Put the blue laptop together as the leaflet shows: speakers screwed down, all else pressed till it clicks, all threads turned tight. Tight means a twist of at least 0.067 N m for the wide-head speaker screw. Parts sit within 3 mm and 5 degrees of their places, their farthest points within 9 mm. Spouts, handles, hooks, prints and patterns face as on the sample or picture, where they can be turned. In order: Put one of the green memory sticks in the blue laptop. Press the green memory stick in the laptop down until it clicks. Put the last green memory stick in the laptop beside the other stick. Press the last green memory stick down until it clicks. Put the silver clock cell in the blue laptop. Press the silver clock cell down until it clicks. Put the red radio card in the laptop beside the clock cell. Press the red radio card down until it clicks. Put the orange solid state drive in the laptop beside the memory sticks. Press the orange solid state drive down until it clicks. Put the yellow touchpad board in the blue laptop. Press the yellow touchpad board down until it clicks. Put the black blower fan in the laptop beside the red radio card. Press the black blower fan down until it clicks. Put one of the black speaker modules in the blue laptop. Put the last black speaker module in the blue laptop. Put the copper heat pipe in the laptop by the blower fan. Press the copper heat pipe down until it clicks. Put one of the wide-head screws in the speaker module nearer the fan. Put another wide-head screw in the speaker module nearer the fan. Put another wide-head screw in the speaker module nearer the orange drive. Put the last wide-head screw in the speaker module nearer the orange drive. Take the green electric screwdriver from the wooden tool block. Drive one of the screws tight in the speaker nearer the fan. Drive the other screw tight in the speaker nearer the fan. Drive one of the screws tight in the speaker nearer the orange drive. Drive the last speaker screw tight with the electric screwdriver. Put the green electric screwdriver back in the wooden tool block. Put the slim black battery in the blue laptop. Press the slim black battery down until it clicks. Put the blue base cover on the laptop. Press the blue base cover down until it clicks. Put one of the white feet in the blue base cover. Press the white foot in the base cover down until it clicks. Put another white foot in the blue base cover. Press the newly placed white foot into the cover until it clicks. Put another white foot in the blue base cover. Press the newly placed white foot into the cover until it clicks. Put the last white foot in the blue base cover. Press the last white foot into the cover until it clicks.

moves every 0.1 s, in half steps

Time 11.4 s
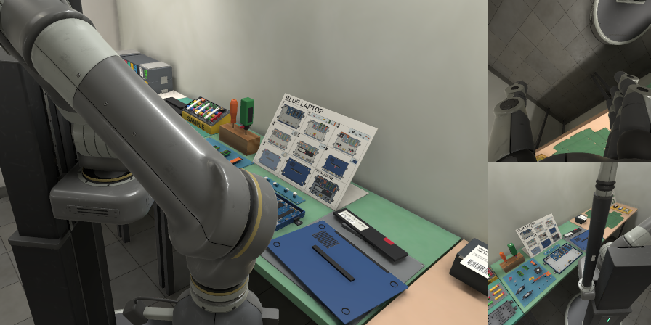C528 R502622325500600500506500600152t500408676i530590678m500590678r470590678e431521386

B500500580
R502500502 B500500581
B500500580
B500500579
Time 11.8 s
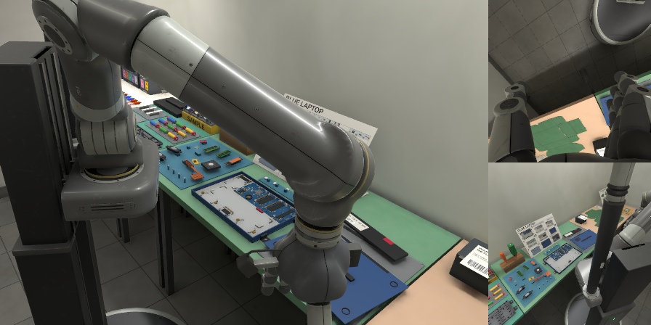C528 R528622347500600500484500599152t500408676i530590678m500590678r470590678e448521393

B500500577
B500500574
R498498499 B500500569
B500500564
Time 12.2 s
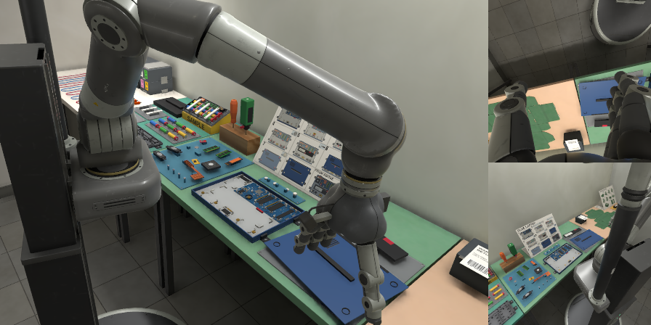C528 R551622381500600500459500591152t500408676i530590678m500590678r470590678e460521403

B500500558
B500500553
B500500546
B500500538
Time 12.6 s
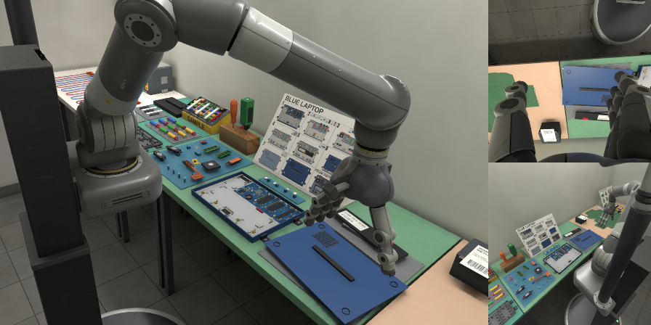C528 R561622405500600500445500583152t500408676i530590678m500590678r470590678e468521412

R499500497 B500500530
B500500522
B500500514
R500500497
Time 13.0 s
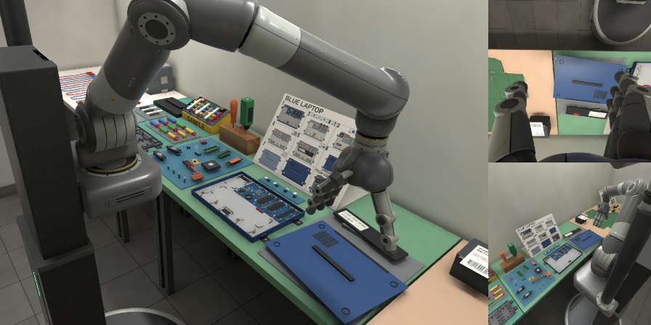C528 R564622415500600500439500579152t500408676i530590678m500590678r470590678e471521416

hold
R498500499
hold
hold
